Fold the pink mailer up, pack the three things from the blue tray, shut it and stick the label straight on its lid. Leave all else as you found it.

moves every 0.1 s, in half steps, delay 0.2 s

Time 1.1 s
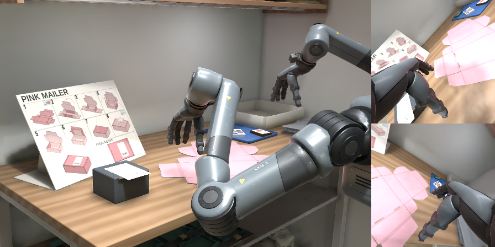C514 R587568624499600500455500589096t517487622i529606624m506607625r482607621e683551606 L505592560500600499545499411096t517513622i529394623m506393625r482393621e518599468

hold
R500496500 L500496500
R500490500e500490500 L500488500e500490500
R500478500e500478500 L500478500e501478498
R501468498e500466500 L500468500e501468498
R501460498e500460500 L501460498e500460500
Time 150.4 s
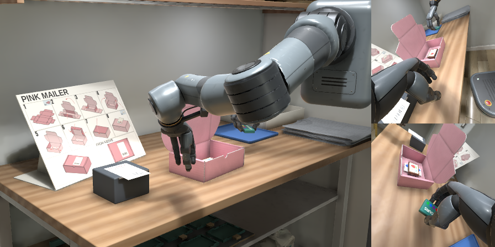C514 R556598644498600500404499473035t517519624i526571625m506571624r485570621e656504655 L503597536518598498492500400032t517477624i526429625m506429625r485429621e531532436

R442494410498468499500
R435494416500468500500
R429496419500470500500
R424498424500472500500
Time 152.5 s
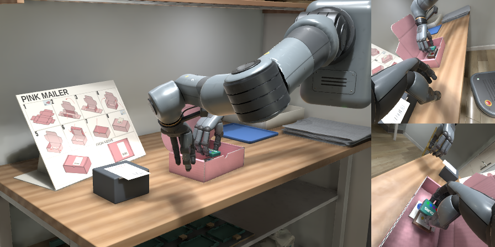C514 R521610602500600500431500428035t517519623i526571625m506571625r485570621e619549652 L503597536518598498492500400032t517477624i526429625m506429625r485429621e531532436

R502510501
R500504500
hold
hold
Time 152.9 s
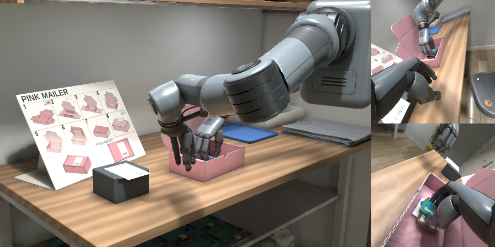C514 R521613602500600500431500428035t517519623i526571625m506571625r485570621e619550651 L503597536518598498492500400032t517477624i526429625m506429625r485429621e531532436

Rt500510499i500495499m500497499
Rt500503500i500498500m500499500r500499500
R500500500t500499500i500501500m500501500r500501500
Rt500499500i500502500m500502500r500502500
Rt500498500i500502500m500502500r500503500
Rt500498500i500503500m500503500r500503500
Rt500496500i500504500m500504500r500504500
Rt500497500
Rt500499500i500503500
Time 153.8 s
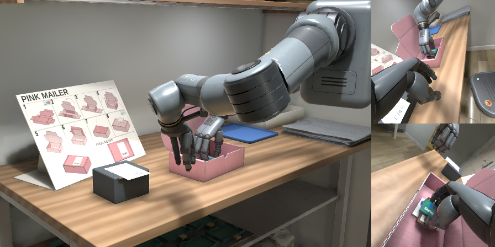C514 R521613602500600500431500428041t517516624i526574625m506574625r485574621e619550651 L503597536518598498492500400032t517477624i526429625m506429625r485429621e531532436

R500498500t500499500i500503500m500503500r500503500 L496500504501498498500t500503500i500498500m500498500r500498500
R500484500t500495500i501508500m500508500r499509500 L477498529504486493500t500508500i501492500m500492500r499492500
R498470499500502500500t500489500i501512500m500513500r499514500e499482511 L457496554507474486500t500510500i501490500m500490500r499490500
R499470497500506500500t500484500i502516500m500517500r499516500e501486507 L446496567509470482500
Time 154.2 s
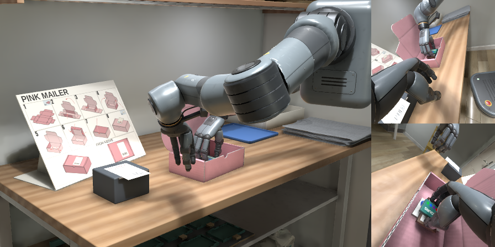C514 R521612602500600500431500428050t517513624i527580625m506579625r485579621e619549652 L501597538520598500496501400036t517480624i526427625m506427625r485427621e530534437

R499480493500510500500t500484501i502517500m500518500r498518500 L443498568509470482500
R501490489500514500500t500487499i501510500 L446498567511468483500
R502494487499514502500t500493499i501506499 L449496566511468483500
R504496488499514502500i500502500 L449496566513468484500
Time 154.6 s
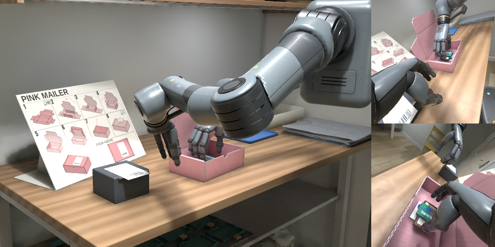C514 R521608601500600500427500432085t517496624i528598625m506597625r483597622e620548652 L491596552531595511516506401051t516487624i527419625m506419625r484419621e524544448

R501498489500514500500 L449496566514470485500
R501500489500514500500 L449498566514470485500
R501500489499514502500 L451498565516470486500
R502498487499514502500 L456498565519470485500
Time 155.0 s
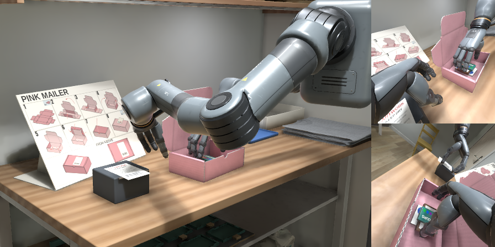C514 R521607598499600499420499440093t517492623i529602625m506601625r483601621e622551650 L481596567539588527539511409052t516487624i527419625m506419625r484419621e520551459

R502498487499512502500 L459498564520470488500
R502498487499512502500 L459498564522470488500
R503504490500512500500 L459498562522472488500
R501528494500508500500 L468498551518476491500
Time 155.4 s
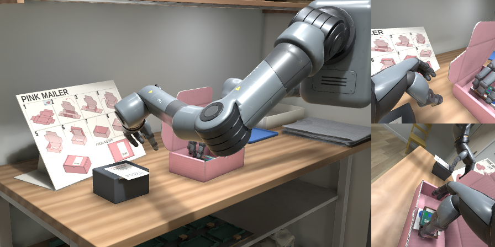C514 R521607596498600499414498450093t517492623i529602625m506601625r483602621e624555648 L470595584540577550562517423052t516487624i527419625m506419625r484419621e520558470

R501552498 L477498536512482495500
R503552499 L487500521508490497500
R500536500 L493500510
R500522500
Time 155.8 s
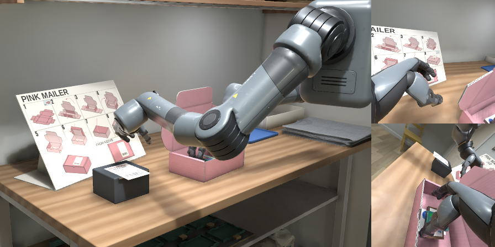C514 R522614595498600499412498453093t517492623i529602625m506601625r483602621e625559644 L465594592537570561572520433052t516487624i527419625m506419625r484419621e520561477

R501510498 L498500499500498500500
R500504500
hold
hold
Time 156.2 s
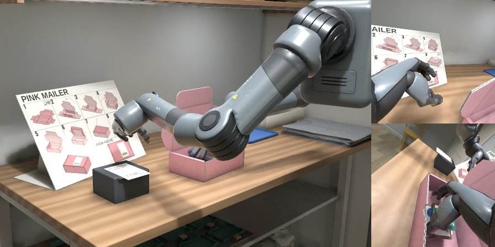C514 R522618595498600499412498453093t516492623i529602625m506601625r483602621e625559644 L464594593536569562573521435052t516487624i527419625m506419625r484419621e521561477

hold
R504500502t501496499i500504499m500505500r500505500
R504498504t501495499i500505499m500506500
R506498505
R505498507
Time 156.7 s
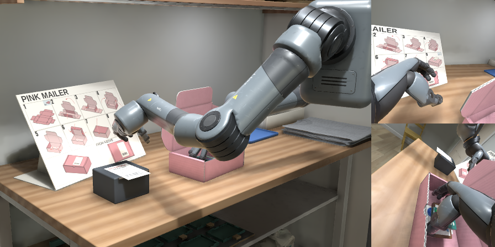C514 R522618596498600499412498453096t517487622i529604624m506606625r482606621e625559644 L464594593536569562573521435052t516487624i527419625m506419625r484419621e521561477

R505498507
R504498504t500501500 L505502503500502500500
R504508502 L528508525500506500500
R502518501 L552516544500510500500
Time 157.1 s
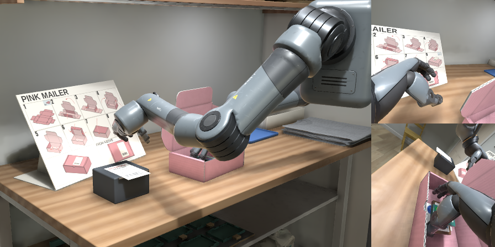C514 R523618597498600499412498453096t517486622i529606623m506607625r482607621e627558645 L465595593536569562573521434052t516487624i527419625m506419625r484419621e521561477

R500522500 L554512530
R500522500 L545506500500504500500
R503520499 L535500480500510500500
R503522499 L528498476500518500500
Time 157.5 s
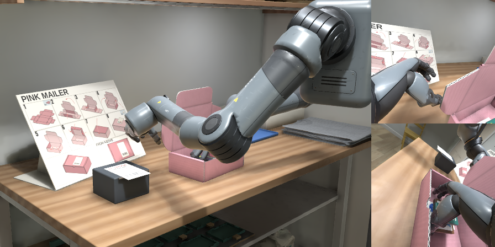C514 R523620597497600498412496453096t517487621i529606623m506607624r482607621e627559644 L475597599539569560569521431052t516487624i527419625m506419625r484419621e523564478

R502522501 L526496480501524498500
L530496486499528497500
L537492494498530499500t501503500
L540492500498532499500t502506500
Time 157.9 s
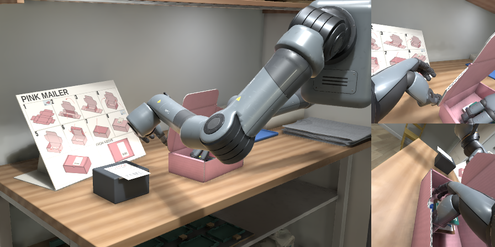C514 R523621596495600498412495452096t517486621i529606623m506606624r482607621e627560643 L482596594549569553557521420048t515483624i527419625m506419625r484419621e522562475

Rt501502501m500502501 L538492513500530500500t503507500
Rt501503501 L533492523501524498500t504508500
Rt501503500 L524494528t505508500
Rt501501500m500503501 L515496528498500499500
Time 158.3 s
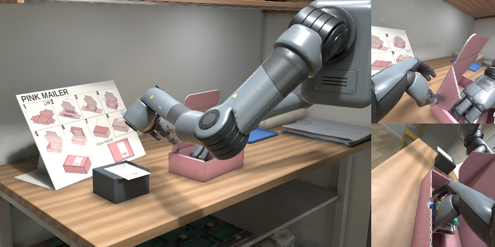C514 R523621596495600498412495452096t517486621i529606623m506606624r482607621e627560643 L490594595559569542539522410051t515487623i527419625m506419625r484419621e519561479

Rt500500499 L508498524498486499500e500500496
R504522504t500498499 L506498523501476498500e506504483
Rt500497499 L504500518501470498500t504499501e515510479
Rt500497499m500504501 L502500514501470498500t504497501e521512481
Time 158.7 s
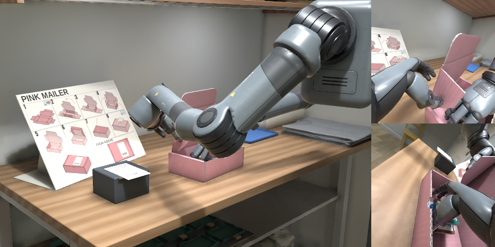C514 R523621596495600498412495452096t517486620i529606623m506606624r482607621e627560643 L492593599555570546545521413057t516492623i527419625m506419625r484419621e519561478

L501500512501480498500t504496501
L502500510t504496501
R504522504 Lt503496501
Rm500505500 Lt503496500
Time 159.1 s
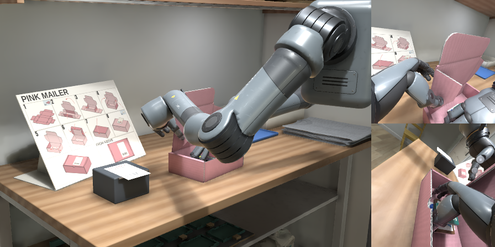C514 R523621596495600498412494452096t517486620i529606623m506606625r482607621e628560643 L492593601549570553557521420055t517491624i527419625m506419625r484419621e522562476

Lt502499500i500501500m500501500r500501500
L502502505500496500500t500501500i499507500m500507500r501507500
L502502505501494498500i499512500m500512500r501512500
Rm500506499 L503502504501492498500i499512500m500512500r501512500
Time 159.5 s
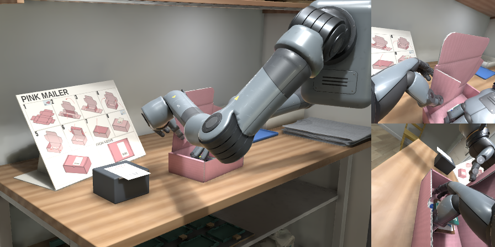C514 R523621596495600498412494453096t517486620i529606623m506606625r482607621e628560643 L492593601548570553558521421053t517490624i527421625m506420625r484420621e522563476

L501502503502492501500i499513500m500513500r501512500
L503502504502492501500i499510500m500510500r501509500
L503502504501492498500t501490499i500503499m500500499r500503500
Rt501497498m500503500 L502502505501492498500t501485499i500502498m500498499
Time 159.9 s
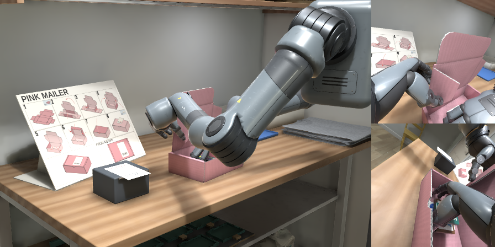C514 R523621596495600498412495453096t517486620i529606623m506609624r482607621e627560643 L493593601545569556562521424037t516491624i525437625m506437625r486436621e525564475

Rt501497499 L502502505501492498500t501492499i500497499m500495499
Rm500502501 L501502503500492500500t501493500i500502500m500503500r500505500
Rt501497499 L501502503500494500500t501496500i500503500m500504500r501507500
Rm500501501 L503502504501494498500
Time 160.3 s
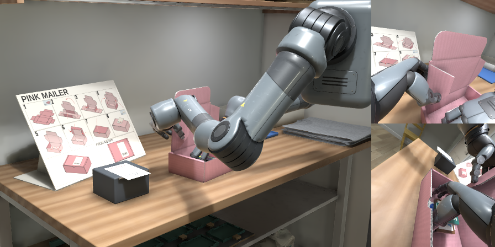C514 R523621596495600498412495453096t517486620i529606623m506609624r482607621e627560643 L493593601542569558566521428029t516481623i525437624m506435624r486438621e528566474

L502502505503492499500t502495500i500504500m500504500r500505500
L500502504502492501500t502495500i500503500m500504500r500503500
L500502504500492500500i500503500r500503500
Rm500501501 L502500505500492500500t501495500i500504500m500504500r500503500
